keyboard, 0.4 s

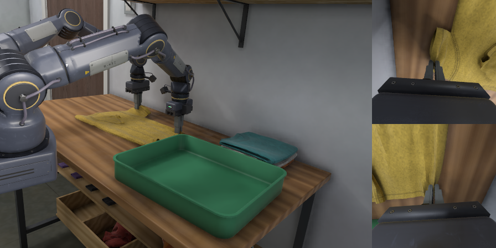R 1 373 1097, 3 100 4, 60 -5 80, 4. L -199 356 1349, 3 100 4, -60 5 -79, 4. Base. Camera 392, 3 30 95, 100 -8 0

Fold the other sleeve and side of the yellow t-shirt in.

R> a4 r9 s5 i3 l3 x1 L> a15 r30 s19 i3 l2 x1
